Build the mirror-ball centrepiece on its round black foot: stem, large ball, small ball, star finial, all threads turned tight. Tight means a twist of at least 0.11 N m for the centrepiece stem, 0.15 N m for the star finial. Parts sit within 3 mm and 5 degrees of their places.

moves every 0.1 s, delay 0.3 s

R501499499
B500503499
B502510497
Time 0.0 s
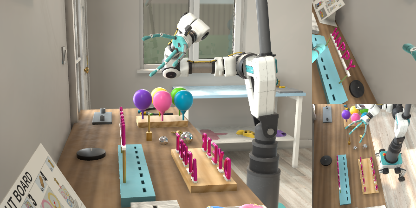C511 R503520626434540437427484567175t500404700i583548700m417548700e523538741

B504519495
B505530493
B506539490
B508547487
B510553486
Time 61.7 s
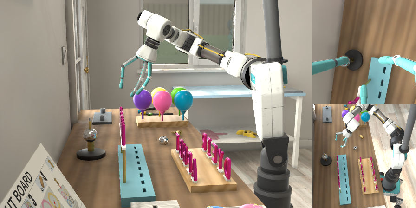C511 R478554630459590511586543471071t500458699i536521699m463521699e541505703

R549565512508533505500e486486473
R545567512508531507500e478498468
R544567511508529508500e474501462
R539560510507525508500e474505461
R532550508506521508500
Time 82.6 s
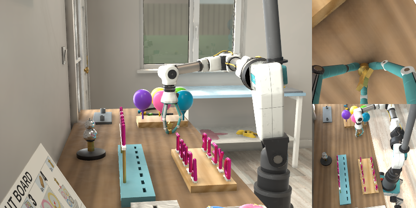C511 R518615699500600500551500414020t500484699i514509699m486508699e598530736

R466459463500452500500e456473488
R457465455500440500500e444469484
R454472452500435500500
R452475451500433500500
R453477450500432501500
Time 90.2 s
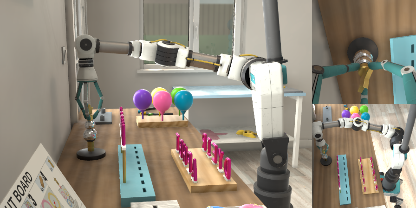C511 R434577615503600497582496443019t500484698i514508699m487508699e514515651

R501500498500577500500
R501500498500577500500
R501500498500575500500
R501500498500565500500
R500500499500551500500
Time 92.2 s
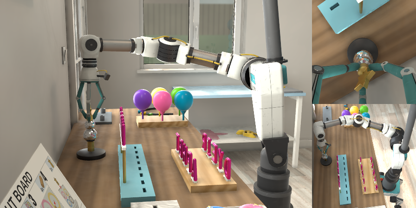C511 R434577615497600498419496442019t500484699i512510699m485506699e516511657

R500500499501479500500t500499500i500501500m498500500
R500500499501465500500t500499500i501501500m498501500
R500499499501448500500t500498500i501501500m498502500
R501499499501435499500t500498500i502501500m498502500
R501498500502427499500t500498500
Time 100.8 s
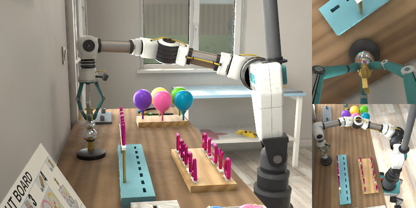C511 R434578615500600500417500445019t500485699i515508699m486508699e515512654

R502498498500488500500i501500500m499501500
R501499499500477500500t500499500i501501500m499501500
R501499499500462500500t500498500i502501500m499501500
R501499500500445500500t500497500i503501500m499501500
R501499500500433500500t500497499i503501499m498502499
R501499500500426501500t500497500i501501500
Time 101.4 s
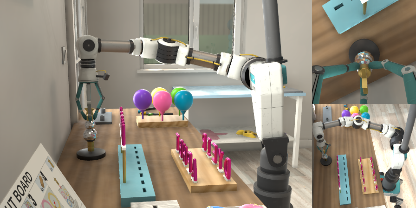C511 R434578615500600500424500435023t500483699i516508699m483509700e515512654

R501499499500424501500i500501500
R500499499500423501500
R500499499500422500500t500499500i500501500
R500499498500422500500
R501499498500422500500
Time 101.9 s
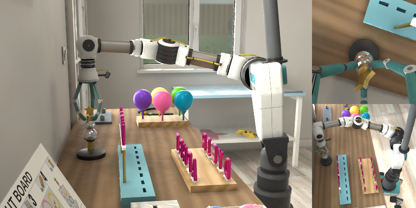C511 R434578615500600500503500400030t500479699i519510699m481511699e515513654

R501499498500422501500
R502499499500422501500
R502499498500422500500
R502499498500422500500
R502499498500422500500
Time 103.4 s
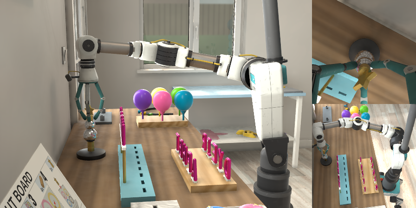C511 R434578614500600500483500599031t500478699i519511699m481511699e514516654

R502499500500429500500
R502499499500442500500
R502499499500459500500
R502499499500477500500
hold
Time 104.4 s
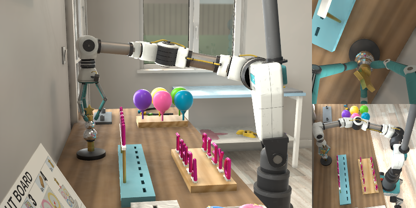C511 R435578615500600500400500495031t500478699i519511699m481511699e514516654

R502499499500513500500t500504500
R502499499500523500500t500504500i496498500m503498500
R502498498501542500500t500501500i500500501m500499500
R501498498501559500500t500504499i495497498m506496498
R501499498501571500500t500509497i487493495m513493496
R501499498500576500500t500515494i480489491m520489492
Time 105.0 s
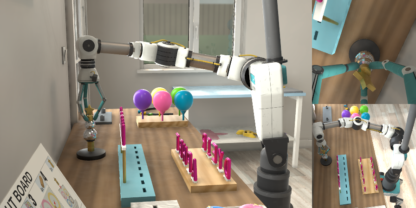C511 R435578615500600500400501507024t500482699i516509699m484510699e514516654

R501499499500578501500i480491492m519487492
R501499499500578500500
R501498499501579500500t500512496i480493493
R501498499500579500500e499498495
R501498499501579500500i479493493m518486492
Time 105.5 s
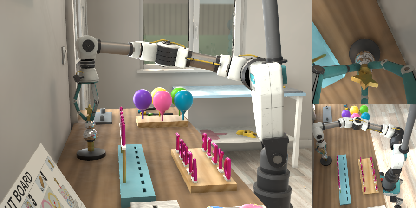C511 R434578614500600500447500585019t500486698i515506698m486510699e514516654

R501498499500579500500
R501499499500579500500
R501499499500579500500
R502498499501579500500i479494493
R502498499501576500500
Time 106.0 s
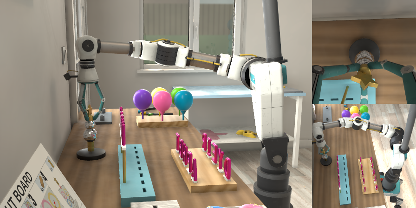C511 R434578614500600500552500585019t500486698i515507699m486509699e515515653

R502498499501562500500
R502498499500546500500
R502499499500535500500
R502499499500529500500
R502498499500527500500
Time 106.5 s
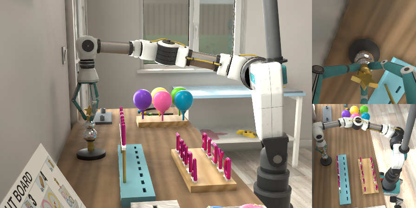C511 R434578615500600500600500496019t500486698i514507699m485509699e515514653

R502498498500529500500
R502499499500542500500
R502499499500555500500
R502499499501554500500i479495492m519486491
R501498499501544500500
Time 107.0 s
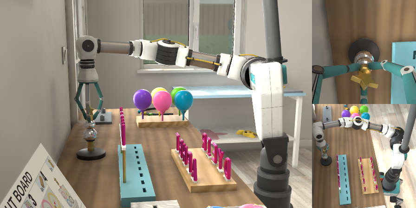C511 R434578615500600500588500453019t500485698i514507699m485508699e515514654

R501498498501534500500
R501498498500529500500
R501498499500527500500
R501498499500529500500
R501499499500542500500
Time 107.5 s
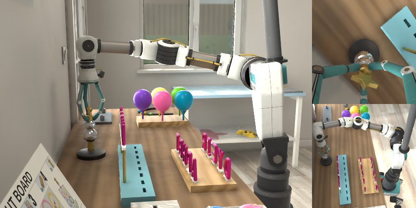C511 R434578615500600500541500409019t500485698i514508699m485508699e515514653

R502499499500558500500
R502498498501570500500e501497498
R502498498501574500500
R501499499501565500500t500512496i481494493m520488491
R501498499500551500500
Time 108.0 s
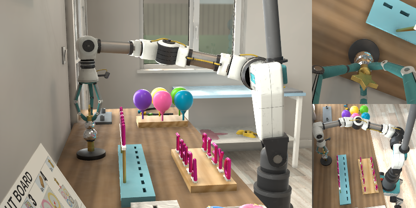C511 R434578615501600500490500400019t500485698i513508699m485508699e515514654

R501498499500532500500
R501498499500517500500
hold
hold
Rm521488491
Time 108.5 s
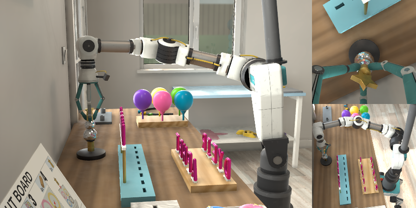C511 R435578615500600500420500440019t500485698i513508698m484508699e515512654

hold
R501498500500498501500t500506498i490497497m511494496
R501498500500495501500t500499500i499500500m500499500
R501498500500488500500i501500500m499500500
R501499500500477500500t500499500i501501500m499501500
R501499500500462500500t500499500i501501500m498501500
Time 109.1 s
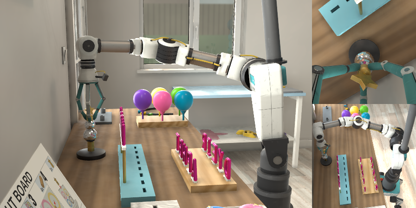C511 R435578615500600500417500444019t500485698i513508699m484508699e515512654

R501499499500446500500t500499500
R501499499500434500500m499501500
R501500499500428500500
R501499499500425500500i500500499
R501499499500424501500
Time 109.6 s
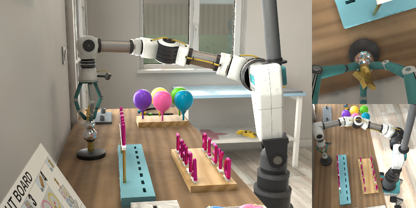C511 R434578615500600500444500417025t500482698i516510699m482509699e515512654

R501499499500424501500t500499500i501500500
R501499498500424501500i501500500
R501499498500424500500
R501499498500424500500t500499500i501500500
R501499498500424500500t500498501i502501501m499501501
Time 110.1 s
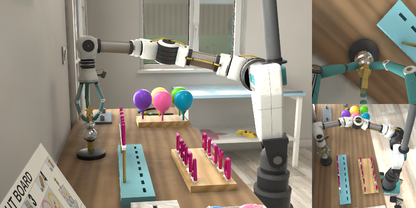C511 R434578615500600500543500410026t500482698i516510699m482509699e515514654

R501499498500424500500t500498501
R502499498500424501500t500498501
R502499498500424501500m500501500
R502498498500424500500
R502498498500424500500
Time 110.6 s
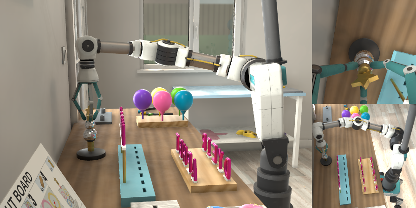C511 R434578615500600500600500494030t500479699i518511699m481510700e514515653

R502499498500424500500
R502499499500424500500e501501497
R502499499499424500500
R503499499499424500500
R503500499500424500500
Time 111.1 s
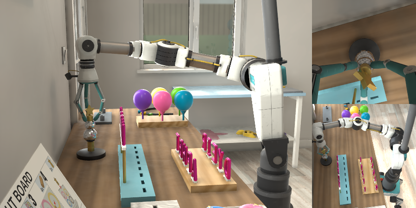C511 R434578614500600500553500585031t500478699i519511700m481511700e514515653

R502500500500424500500
R502498500500431501500
R502498499500442500500
R502498499500459500500
R502499499500477500500
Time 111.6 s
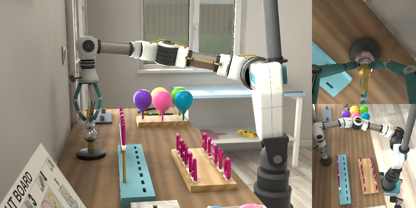C511 R434578614500600500451500587031t500478699i519511700m481511700e514515654

hold
hold
R501499499500499500500
hold
hold
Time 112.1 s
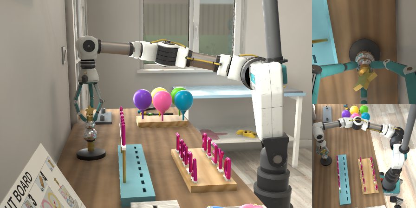C511 R435578614500600500412500548031t500478699i519511700m481511700e514516654

R501498499500502500500t500503500i498498500m503498500
R502498499500505500500t500505500i496497500m505497500
R502499499500513500500t500505500i496497500
R502499499500523500500t500504500i496498500m501500500
R501499498500540500500t500503499i494497498m506496498
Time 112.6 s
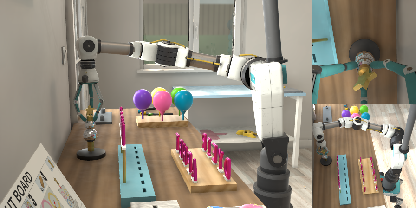C511 R434578614500600500412500548030t500479699i518511700m481511700e514516654

R501499498500556500500t500507497i488494495m513492495
R501499498501566500500t500509496i485493494m515491494
R501499498501571500500
R501498498501573500500
R500498499500573500500
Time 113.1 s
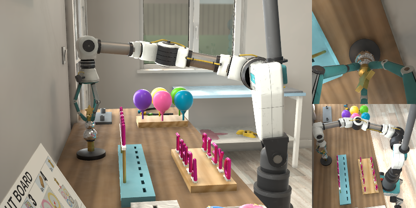C511 R434578614500600500438500578021t500485699i516508699m485509700e514516654

R500498499500573500500m513492495
R501498500500574500500
R501498500501574500500
R501498500501574500500
R501498500501573500500
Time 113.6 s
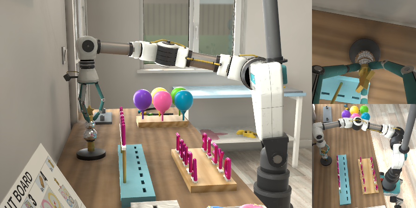C511 R434579614501600500533500594019t500485698i515507699m486509699e514516653

R502498500501573500500e500499497
R502498500500573500500i485493495m514492495
R502498500500571500500
R502498500500555500500
R502498499500536500500
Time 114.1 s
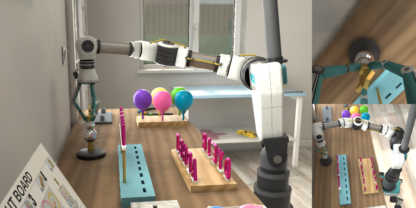C511 R434579615500600500598500520020t500485698i515507699m486508699e514515653

R502498499501522500500t500509497i484495494m513492495
R502498499501515500500
R502498499500513500500
R502498499500512500500t500511497i481494494m514490494
R502498499500509500500t500513496i479493493m516489493
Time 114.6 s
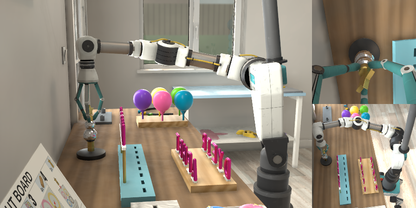C511 R434579615500600500587500451019t500485698i516507699m486509699e515514654

Ri478492492m518488493
hold
hold
hold
hold
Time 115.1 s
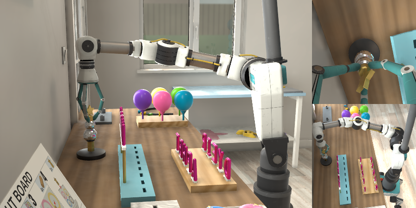C511 R434579615500600500579500438019t500485698i516507699m486508699e515514653

hold
hold
R503497499
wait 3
R502498499500506500500t500516494i474491490m521486490
R502498499500512500500t500517494i473490489m522485490
R502498499500517500500
R502497499500519500500
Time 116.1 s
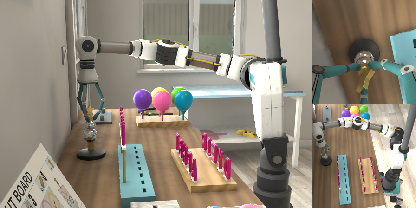C511 R434579615500600500578500438019t500485698i515507699m486508699e515514654

R502497499500520500500
R502497499500520500500
R502497499501520500500
R503497498501520500500
R503497498501520500500
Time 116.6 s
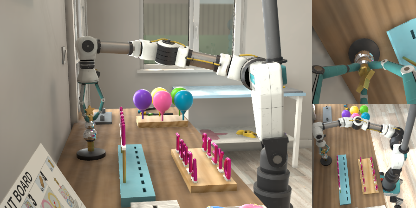C511 R434579615500600500564499423018t500485698i515507699m486508699e515514654

R502497498500520500500
R502497498500520500500
R502498498500520500500t501517494i472493489m521482489
R502498498500520501500
R502498498500520501500t501517494i471496489m520480489
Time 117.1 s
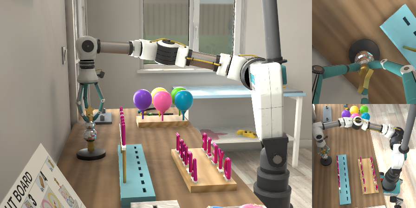C511 R434579615500600500540500408019t500485698i516505699m487509699e515514653

R502497498500520500500t501517494i471498489m519479489
R502497498500520500500t501517494i470498489m518478489
R502497498500520500500
R502497498500520500500t501517494i470500489m518477489
R501497498500520500500
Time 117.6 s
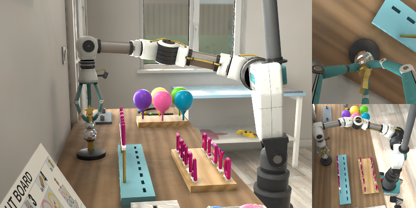C511 R434579615500600500513500401018t500486698i516503698m488511699e515514654

R501497498500520500500t501517494i470501489m517475489
R501497498500520500500
R501497498500520500500t501517494i469502489m516474489
R501497499500520500500
R501497499500520500500t501517494i468504489m516473488
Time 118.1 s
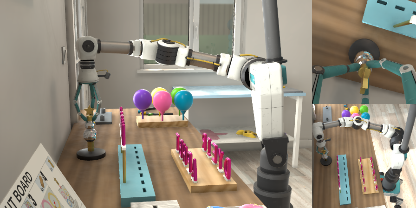C511 R434579615500600500485500401018t500486698i516503698m488511699e515514654

R501497500500520501500
R501497500500520501500t501516494m516471488
R501497500501517500500e501498495
R501497501501513500500
R501497501501510500500
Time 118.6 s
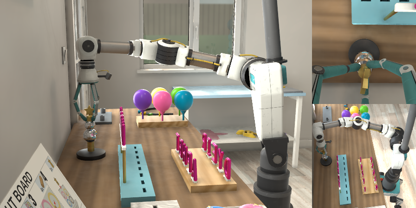C511 R434579614500600500459500409018t500486698i515503698m487511699e515514654

R501498501500508500500
R502499499500499500500t501515495
hold
Rt501515495
Rt501515495i470504490
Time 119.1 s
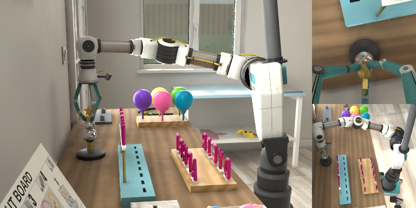C511 R434579614500600500444500417018t500486698i514504698m487511699e515512653

Rt501515495
R501498500t501511496i479501493m514481492
R501496500t500503499i494501498m504494498
R501494500t500499500i501500500m499500500
R502492500t500498500i501501500
R502490499t500498500i500501500m498500500
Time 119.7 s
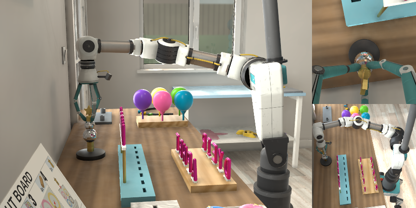C511 R434579614500600500447500415018t500486698i514504698m486511699e515512654

R502491499t500497500i500501500m498501500
R502491499t500493501i505505500m494502500
R501492499t500487501i511511500m490504500
R501489499500499500500t500482501i515513500m486506500
R502481498500498500500t500483501i514511500m486507500
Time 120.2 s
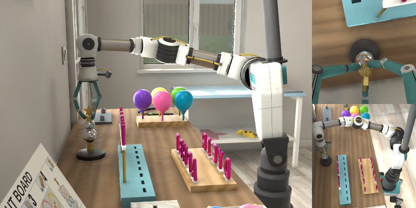C511 R434576614500600500446500416024t500483698i517505699m483512699e515511653

R503471499500496501500t500489501
R507459499500493504500m495502500
R512454501500490507500t500498500
R519458503499489513500
R526466504499488517500i500500501
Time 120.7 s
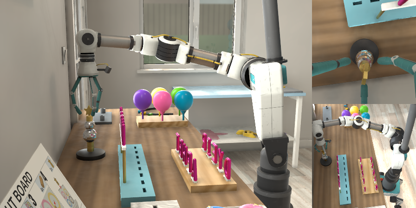C511 R434571614500600500448500415066t500461699i535520699m466520699e516509652

R532473504499487521500
R538478504499486525500
R543481504500486528500
R547483504501485531500
R547484504502486530500
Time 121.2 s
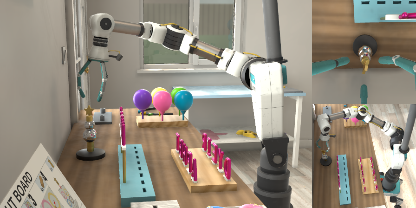C511 R440555616482598498462491408070t500459700i536521700m464520699e524497670

R541487502502488526500
R532490500502490520500
R520495499501494512500
R510497498
hold
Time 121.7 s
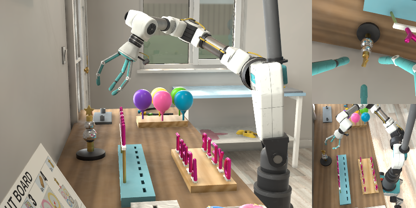C511 R455547618444583493486482403069t500459700i536521700m464520699e544490697

hold
hold
hold
hold
hold
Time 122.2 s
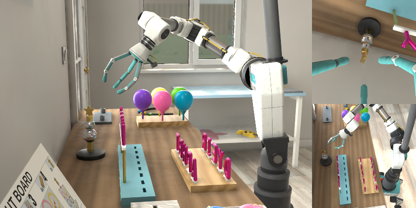C511 R459546618436577490493482402069t500459700i536521700m464520699e548490702

R500500499
hold
hold
hold
hold
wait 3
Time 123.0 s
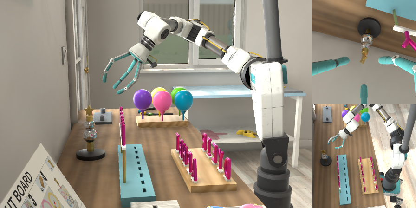C511 R459546618437577490493482402069t500459700i536521700m464520699e548491702

hold
hold
hold
hold
hold
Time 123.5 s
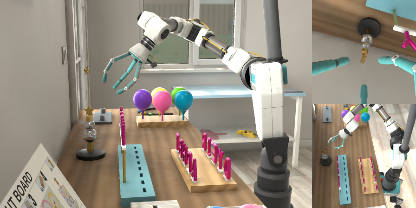C511 R459546618437577490493482402069t500459700i536521700m464520699e548491702

done
